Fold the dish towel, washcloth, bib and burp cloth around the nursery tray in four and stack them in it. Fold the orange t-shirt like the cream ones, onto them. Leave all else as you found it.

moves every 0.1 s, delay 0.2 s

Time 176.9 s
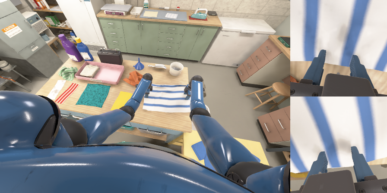C558 R596701368500600500506500600050e574628292 L504701373500600500489500401051e471639300

L500502500500500500497
hold
hold
hold
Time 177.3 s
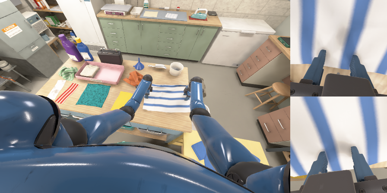C558 R597701368500600500506500600050e574628293 L505701373500600500488500401048e472638301

hold
hold
R500501499500500500491 L500502500500500500494
hold
hold
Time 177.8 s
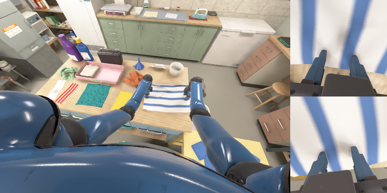C558 R596701368500600500506500600050e574628293 L504701373500600500489500401042e472638301

hold
hold
hold
R500501501500500500493 L500502500500500500492
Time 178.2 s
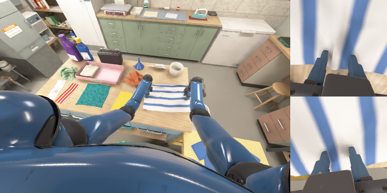C558 R596701368500600500506500600041e574628292 L504701373500600500489500401042e472639301

hold
L500501500500500500492
hold
hold
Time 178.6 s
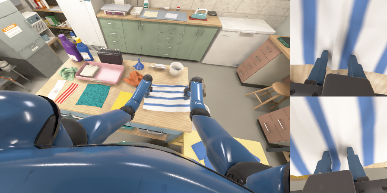C558 R596701368500600500506500600035e574628293 L504701373500600500489500401035e472639301

hold
R500501500500500500492 L500502500500500500492
hold
hold
hold
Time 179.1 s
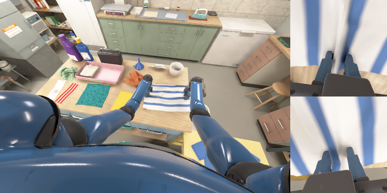C558 R596701368500600500506500600035e574628293 L504701373500600500488500401027e472639301

hold
hold
R500501500500500500492 L499501500500500500492
hold
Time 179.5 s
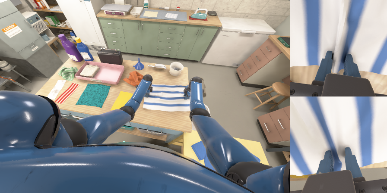C558 R596701368500600500506500600027e574628293 L504701373500600500488500401027e472639301

hold
hold
hold
hold
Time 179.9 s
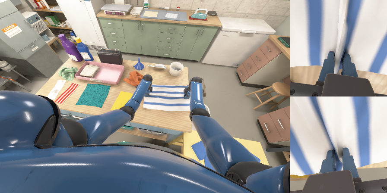C558 R596701368500600500506500600019e574628292 L504701373500600500488500401019e472639300

R500501500500500500493 L500501500500500500492
hold
hold
hold
hold
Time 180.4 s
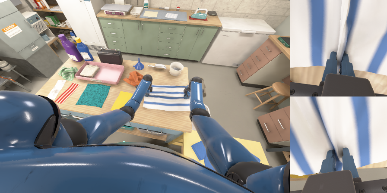C558 R596701368500600500506500600019e574628292 L504701373500600500488500401011e472639300

hold
R500501500500500500494 L500501500500500500494
R500501500500500500494 L500501500500500500494
R500501500500500500495 L500501500500500500494
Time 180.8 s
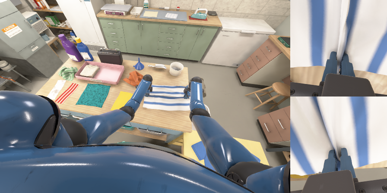C558 R596701368500600500506500600006e574628292 L504701373500600500488500401011e472639300

hold
hold
hold
hold
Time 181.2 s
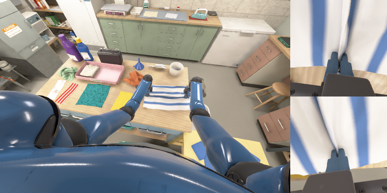C558 R596701368500600500506500600002e574628292 L504701373500600500488500401007e472639300

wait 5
R500493500502501500500 L500494501502500499500
R500485500504501499500 L500487501504500499500
R499480498506501499500 L499482500505500499500
R498477496507502499500 L499479500506500499500
R498475494508502499500 L499477500507501498500
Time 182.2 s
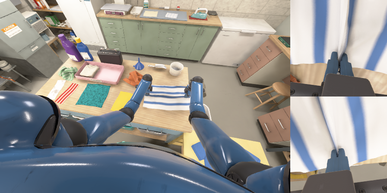C558 R596696367501600506507494600002e572633287 L504696373501600505488505401007e470641297

R498474493508502498500 L498475500508501498500
R498475492508502498500 L497476500508500499500
R497475492508502499500 L498476499508500499500
R495476489507502500500 L496476497508501499500
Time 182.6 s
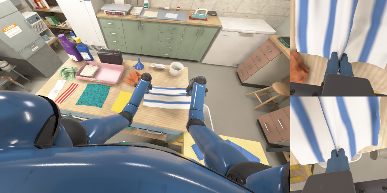C558 R595685364504598519510481598002e570640278 L503686373504598517488518402008e468644292

R494476486507502500500 L495476495507502499500
R492476484507502499500 L493476492507502499500
R491477483507502499500 L492477490507502499500
R490479481506502499500 L491478488507502499500
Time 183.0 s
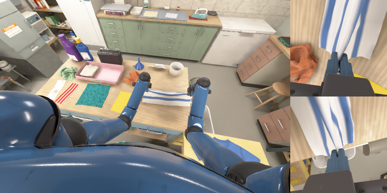C558 R592674358506595529513470595002e567645269 L501675371506596528486529405008e466647286

R489480480506502500500 L490479486507502500500
R488482480506502500500 L489481485506501500500
R488484480506502500500 L489482485506501499500
R489486480505502499500 L489484485506501499500
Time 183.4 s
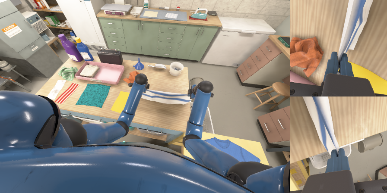C558 R588664350508592539515461591002e564650260 L497665365508592538484539409008e463650279

R489487481505502499500 L490486485505501500500
R490490483504501500500 L491488486504501500500
R492492486503501500500 L492491489503501500500
R496496492502501500500 L495495494502501500500
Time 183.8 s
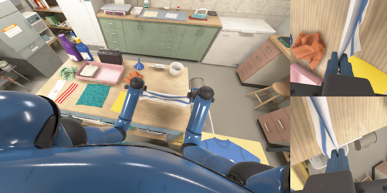C558 R583659341509589545517454587002e561652251 L493659359509588546483547413008e459653272

R499499498
hold
hold
R500500500
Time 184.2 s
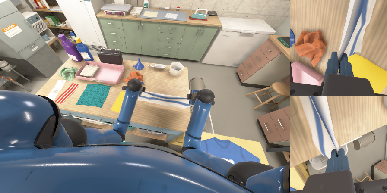C558 R582658339510588547518452586002e560653249 L491658357510588547482548414008e458653270

hold
hold
hold
hold
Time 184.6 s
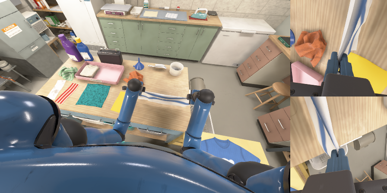C558 R582658339510588547518452586002e560653249 L491658357510588547482548414008e458653270

hold
hold
hold
hold
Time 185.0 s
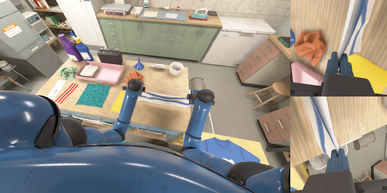C558 R582658339510588547518452586002e560653249 L491658357510588547482548414008e458653270

hold
hold
hold
hold
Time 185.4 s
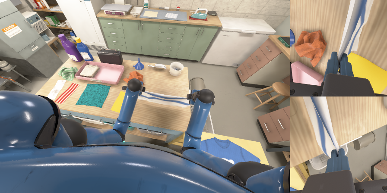C558 R582658339510588547518452586002e560653249 L491658357510588547482548414008e458653270

hold
hold
hold
hold
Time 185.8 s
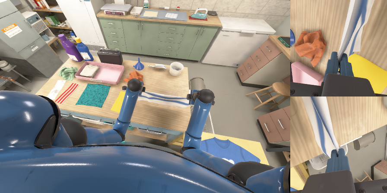C558 R582658339510588547518452586002e560653249 L491658357510588547482548414008e458653270

hold
hold
hold
hold
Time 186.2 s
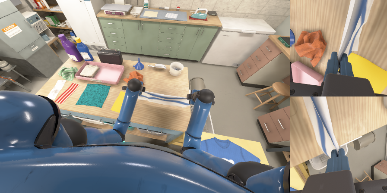C558 R582658339510588547518452586002e560653249 L491658357510588547482548414008e458653270

hold
hold
hold
hold
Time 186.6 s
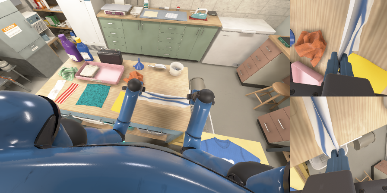C558 R582658339510588547518452586002e560653249 L491658357510588547482548414008e458653270

hold
hold
R498500494500499501500 L499500494499500499500
R497500488500499502500 L498500487499501498500
R497500484500499502500 L497500484499502497500
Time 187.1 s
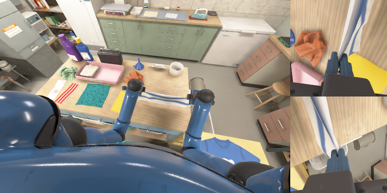C558 R582658339510588547518452586002e560653248 L491658357510588547482548414008e458653270

R497501482500499503500 L496501482499502497500
R496501482500499503500 L496501481498502497500
R496502481499499503500 L496501481498502497500
R496503481499498503500 L496503481498502497500
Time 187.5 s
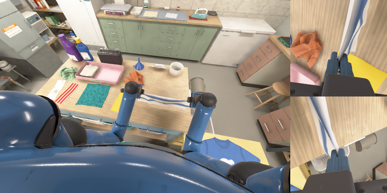C558 R580658332505588547518453586002e559654242 L490658349515588545482547414008e455654264

R496503480499498503500 L496503480498502496500
R495504478500498503500 L495503478498502496500
R495504477500499504500 L495504477498502496500
R495504477499499504500 L495505476498502496500
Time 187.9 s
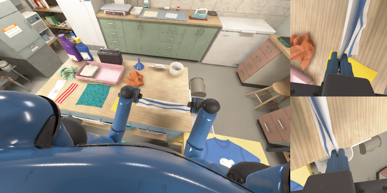C558 R578659323500589546518455587002e557655234 L488659340521588542482546413008e451655255

R495505477499498504500 L494505476497502496500
R495508476498497505500 L495506476496503495500
R495509475496497506500 L495508476494503494500
R495511475496498507500 L494511475493503493500
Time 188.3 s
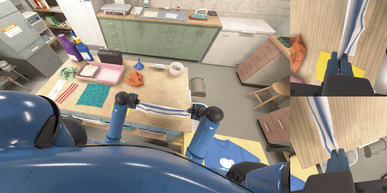C558 R576662313493589545519457588002e553655225 L486662330528588538482543412008e447655244

R495513475496498507500 L494512474493504493500
R495513474496498507500 L495513473493504493500
R495513473496498507500 L494514473493503494500
R494513471496498505500 L493514471494502495500
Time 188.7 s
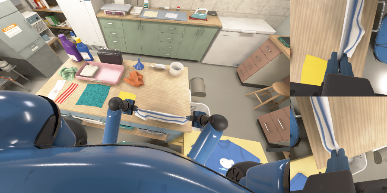C558 R574668300480590539520465592002e548654218 L483667317541588525481535408008e446653232

R495511474497499503500 L494512471495501497500
R497506485498500501500 L496507482
hold
hold
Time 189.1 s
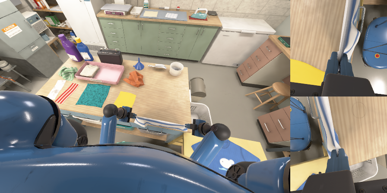C558 R571672290475590535520470593002e541652212 L481672306546587519481530406008e447649221

hold
hold
hold
hold
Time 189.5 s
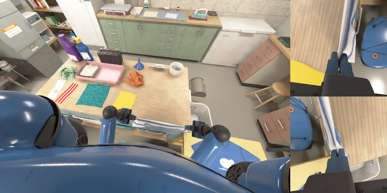C558 R571673289475591534520470593002e541652212 L481672306546587518481530406008e447649220

hold
hold
R501500500
hold
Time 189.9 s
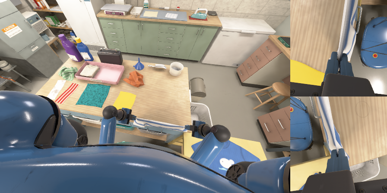C558 R571672290475591534520470593002e542652212 L481672306545587518481530406008e447649221

hold
hold
hold
hold
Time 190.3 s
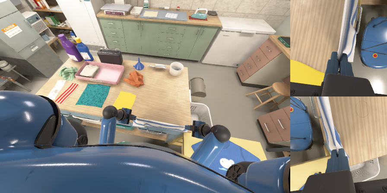C558 R571673290475591534520470593002e541652212 L481672306545587518481530406008e447649221

hold
hold
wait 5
R500500498499500499500 L499501496500500501500
R500500496499501497500 L498501493500500503500
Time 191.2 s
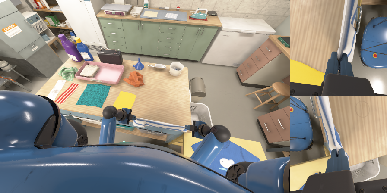C558 R571673290475591534520470593002e541652212 L481672306545587518481530406008e447649221

R499501493498501495500 L497502491499499504500
R499502492497502494500 L497504490499499504500
R499504492497502494500 L497506490499499505500
R499506492497502493500 L497507491499499506500
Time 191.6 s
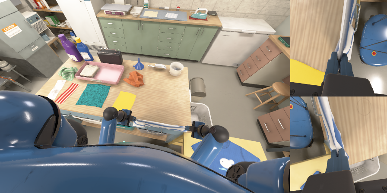C558 R571673287480593532519472594002e540651208 L480673303541589518481528406008e445648217

R499507493497502493500 L498508493499499505500
R500507494497502493500 L498510494499499504500
R500510494497502494500 L499511495499499504500
R499512495497501495500 L499511496499499504500
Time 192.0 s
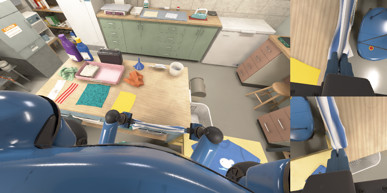C558 R571676284491596528519474595002e541649202 L479677299534592517480525405008e440646215

R499514496497501497500 L499511498499500503500
R500514497497501498500 L500510499498500502500
R500508498 L500505500
hold
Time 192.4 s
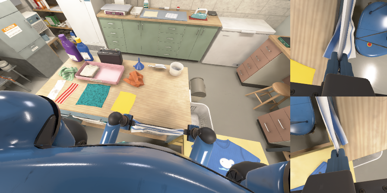C558 R570682282498597523520478595002e542648198 L479683298529595515480522405007e438646215

R500500500
L500500499
hold
hold
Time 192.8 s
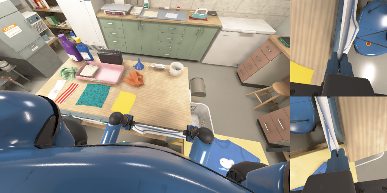C558 R570683282498597523520478595002e542648197 L479683298529595515480521404007e438646215

hold
R500500501
hold
hold
